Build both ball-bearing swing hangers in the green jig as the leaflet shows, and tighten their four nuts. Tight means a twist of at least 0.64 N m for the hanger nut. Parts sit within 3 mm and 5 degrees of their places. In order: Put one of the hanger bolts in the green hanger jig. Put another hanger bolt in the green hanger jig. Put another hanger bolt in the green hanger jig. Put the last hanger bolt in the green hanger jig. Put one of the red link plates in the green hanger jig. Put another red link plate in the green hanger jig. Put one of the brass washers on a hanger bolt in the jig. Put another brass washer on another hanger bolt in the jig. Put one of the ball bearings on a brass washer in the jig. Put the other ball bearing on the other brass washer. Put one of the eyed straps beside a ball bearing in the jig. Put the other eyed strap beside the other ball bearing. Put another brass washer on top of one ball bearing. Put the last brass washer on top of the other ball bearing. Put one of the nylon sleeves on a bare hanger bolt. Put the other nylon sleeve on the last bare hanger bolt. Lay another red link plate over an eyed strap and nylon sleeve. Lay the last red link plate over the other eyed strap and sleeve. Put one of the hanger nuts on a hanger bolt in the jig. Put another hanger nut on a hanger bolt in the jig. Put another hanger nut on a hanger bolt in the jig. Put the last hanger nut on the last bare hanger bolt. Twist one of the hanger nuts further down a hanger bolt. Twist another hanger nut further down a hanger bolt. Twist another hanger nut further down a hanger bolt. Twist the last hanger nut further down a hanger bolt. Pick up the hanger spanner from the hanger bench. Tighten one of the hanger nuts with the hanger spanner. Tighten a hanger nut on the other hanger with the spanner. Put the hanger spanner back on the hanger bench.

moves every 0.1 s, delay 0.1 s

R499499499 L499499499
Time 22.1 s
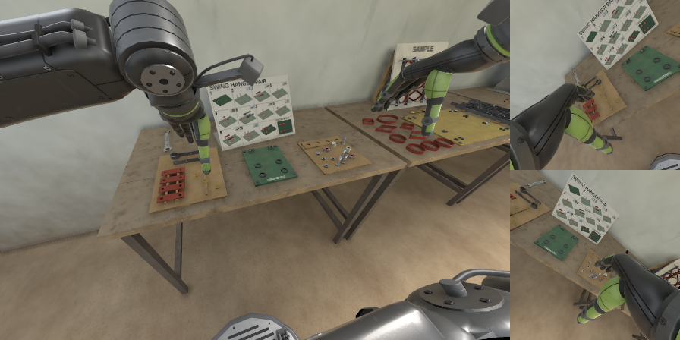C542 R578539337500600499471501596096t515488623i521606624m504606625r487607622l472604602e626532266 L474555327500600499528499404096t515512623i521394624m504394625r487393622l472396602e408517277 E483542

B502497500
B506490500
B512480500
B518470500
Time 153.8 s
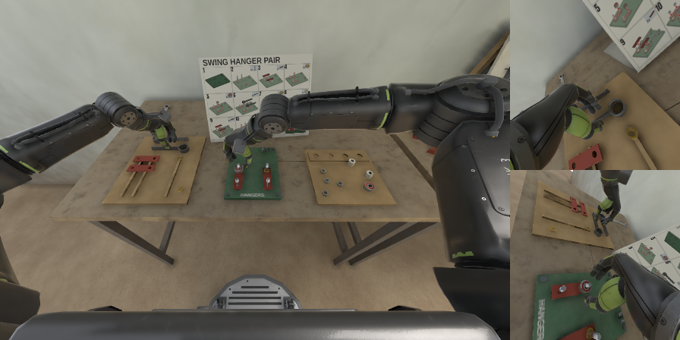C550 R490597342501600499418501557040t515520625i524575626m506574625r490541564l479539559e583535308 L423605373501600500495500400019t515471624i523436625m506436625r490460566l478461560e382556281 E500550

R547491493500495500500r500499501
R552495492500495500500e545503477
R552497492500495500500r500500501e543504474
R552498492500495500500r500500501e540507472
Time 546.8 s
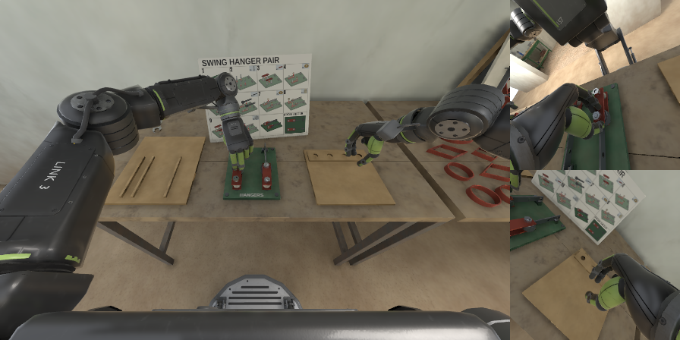C550 R572586334501600499474501597024t515527624i524566625m506566625r490540566l479539559e631541256 L486603344501600497448503585022t515472625i524435626m507434625r490460565l478460558e428543313 E500550

L499498497500451499500
L500498497500451499500l501501501e453490480
L500498497500452499500
L500499498500452499500
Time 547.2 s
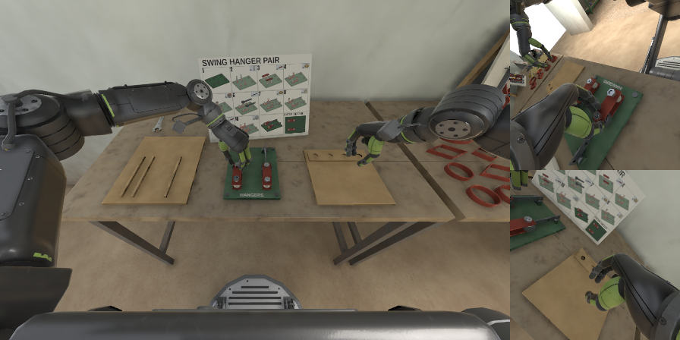C550 R572586334501600499474501597024t515527624i524566625m506566625r490540566l479539559e631541256 L486602344503600499402503520022t515472625i524435626m507434625r490460566l479461560e408539305 E500550

L500499498501455499500e479471481
L501499497501457499500
L500498498500469499500
L500498498500482499500
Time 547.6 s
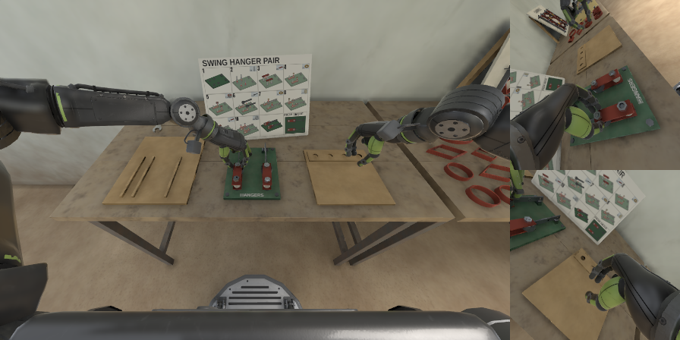C550 R572586334501600499474501597024t515527624i524566625m506566625r490540566l479539559e631541256 L486603344503600501405503470022t515472625i524435626m507434625r490460566l479461560e403526298 E500550

L500499499500489500500
L500500499500490500500
L499500498501491500500
L499499498501491500500
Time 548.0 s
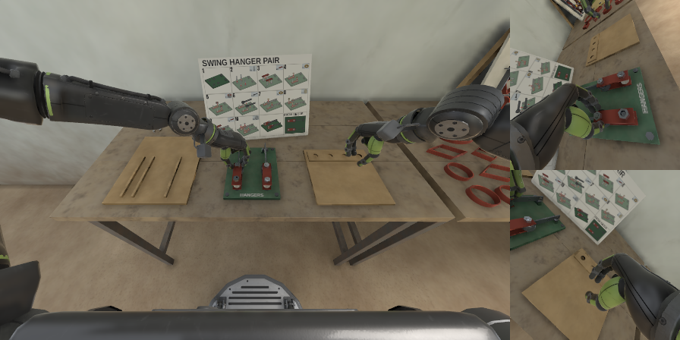C550 R572586334501600499474501597024t515527624i524566625m506566625r490540566l479539559e631541256 L487603344503600502411504455022t515472625i524435626m507434625r490460566l479461560e408517297 E500550

L500499499500490500500
L500499499500490500500
L499499499500491501500e521479497
L499499499500491501500e511489498
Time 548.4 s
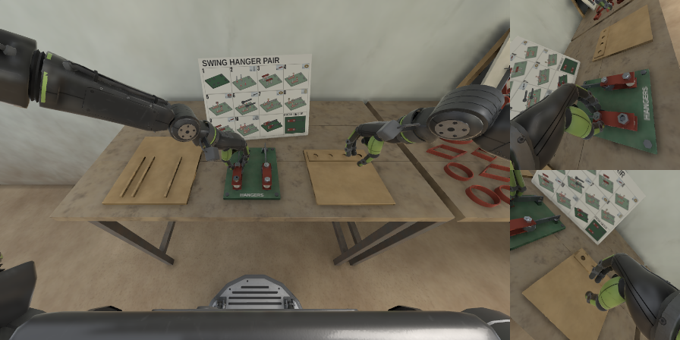C550 R572586334501600499474501597024t515527624i524566625m506566625r490540566l479539559e631541256 L486603344502600502418503442022t515472625i524435626m507434625r490460566l479461560e416507296 E500550

L499500499500489500500e506495499
L499500499500488500500
L499499499500488500500
L499499500501487499500
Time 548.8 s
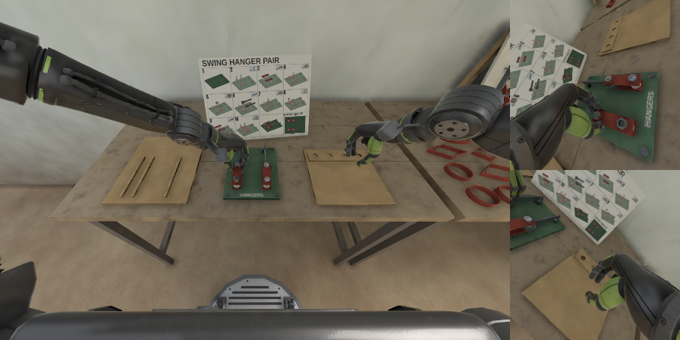C550 R572586334501600499474501597024t515527624i524566625m506566625r490540566l479539559e631541256 L486603343501600502429503430022t515472625i524435626m507434625r490460566l479461560e415508296 E500550

L499499500501487499500
L499499500500488500500
L499499499500488500500
L500499499500486500500t501500499
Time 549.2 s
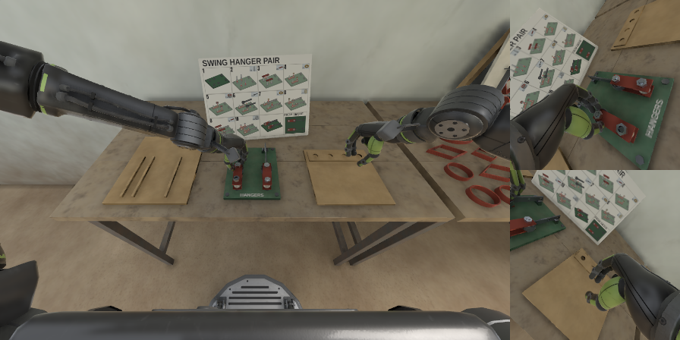C550 R572586334501600499474501597024t515527624i524566625m506566625r490540566l479539559e631541256 L486603344501600503446504416023t514472625i524435626m507434625r490460566l479461560e412513297 E500550

L500499499500475500500t501500499
L500499500500462500500e512516515
L501500500501455500500t503499500
L501500499500453500500
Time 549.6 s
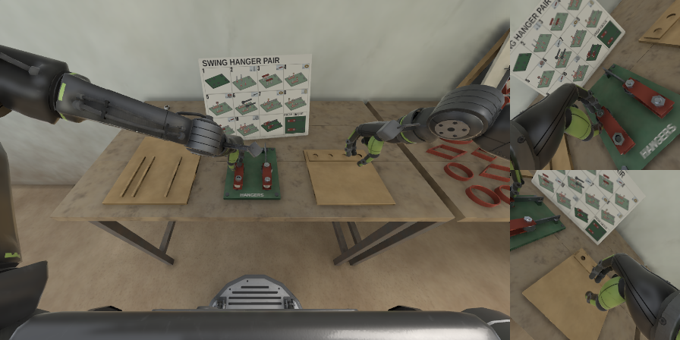C550 R572586334501600499474501597024t515527624i524566625m506566625r490540566l479539559e632541256 L486603344500600504491504401024t512473624i524434626m507434625r490460566l479461560e417518303 E500550

L502500500500452500500t505499500e547501516
L503500500500451500500e544511517
L503500500500451500500t510499501
L503501501500453500500t513500501
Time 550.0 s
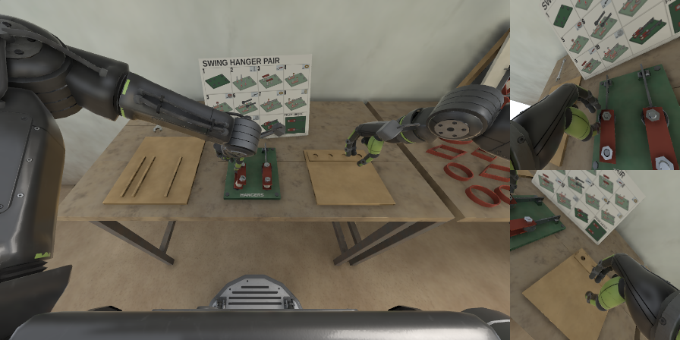C550 R572586334501600499474501597024t515527624i524566625m506566625r490540566l479539559e632541256 L486602345497600503559504419020t506469622i524434626m507434625r490460566l479461560e434522309 E500550

L505501500500468500500t516502502
L505502499500488500500t517507503
Lt517512504
Lt511509502
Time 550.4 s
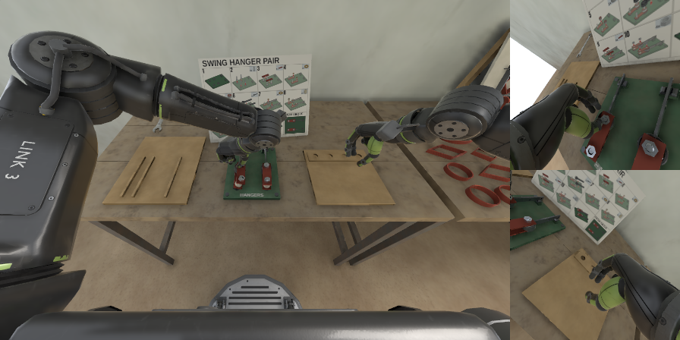C550 R572586334501600499474501597024t515527624i524566625m506566625r490540566l479539559e631541256 L486602344495600502579505439019t514469624i524434626m507434625r490460566l479461560e440524311 E500550

hold
Lt509506501
L501501502500499500500
Lt502499500
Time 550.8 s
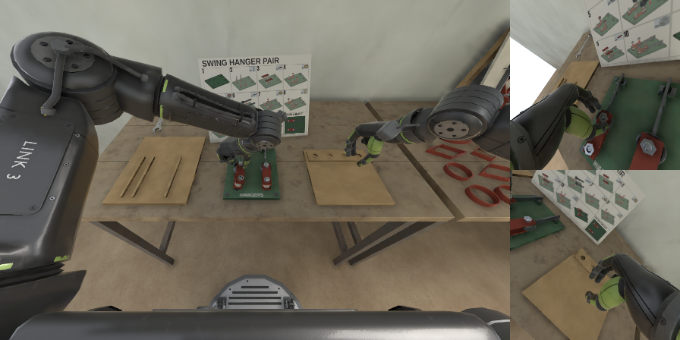C550 R572586334501600499474501597024t515527624i524566625m506566625r490540566l479539559e631541256 L487603345496600502580505440028t523478625i524434626m507434625r490460566l479461560e441525311 E500550

Lt498497500
Lt493496500
Lt492496499
hold
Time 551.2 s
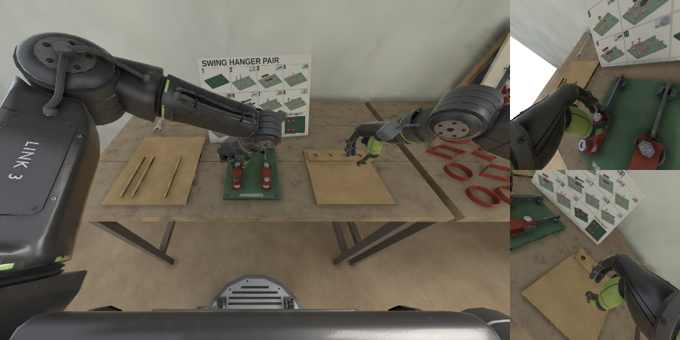C550 R572586334501600499474501597024t515527624i524566625m506566625r490540566l479539559e631541256 L487603345496600502580505440024t518474625i524434626m507434625r490460566l479461560e441525311 E500550

L500499499
L501499499
L501498498500500499500t499495500i500505500m500505500
hold
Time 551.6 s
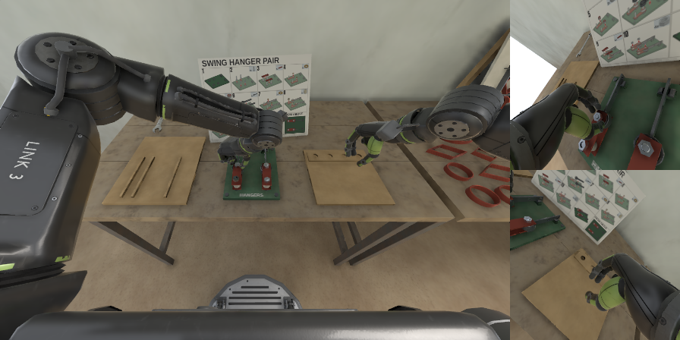C550 R572586334501600499474501597024t515527624i524566625m506566625r490540566l479539559e631541256 L487603344496600502580504440019t515470624i524437626m507436626r490460566l479461560e441525311 E500550

L499499499m500505500
Lt500497499i500503499m499502499
L499499499500511500500t501493498i499505498m499504498r500500498l500500498
L499499498500530500500r500500497
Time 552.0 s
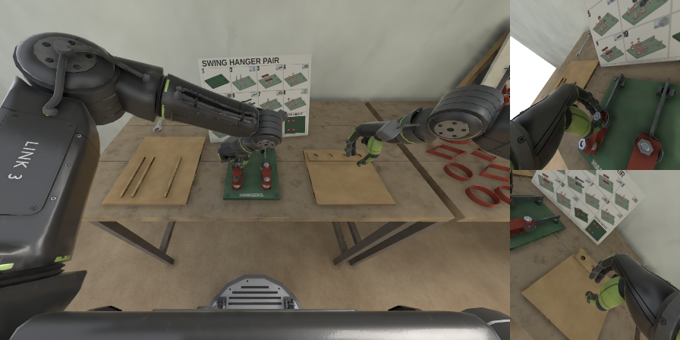C550 R572586334501600499474501597024t515527624i524566625m506566625r490540566l479539559e631541256 L487603344496600502576504435012t515467624i523441625m506439625r490460566l479461559e439524311 E500550

L498499498500544500500l501500497
L498499497500548500500t499495498r500500497l501500497e459493489
L498499497500548500500i500502500r500500497
L498499498500548500500t498495499l500500498e454501485
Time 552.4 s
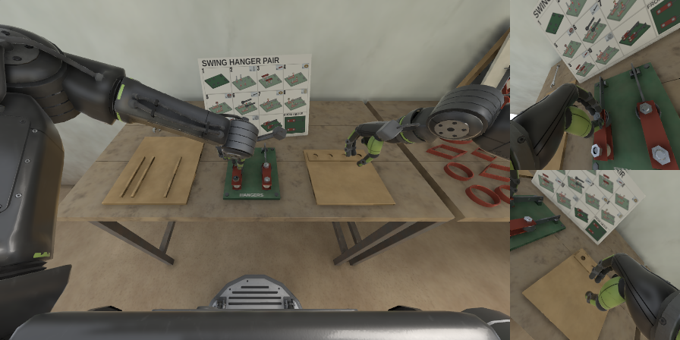C550 R572586334501600499474501597024t515527624i524566625m506566625r490540566l479539559e631541256 L487603344498600503508504400011t516466624i523441625m506439625r491460561l479461556e423522306 E500550

L498499498500548499500r499500497l500500498e457503483
L498499498500548499500
L497499498500543499500e472500484
L497499499500533499500i500503499r500499498l500499499
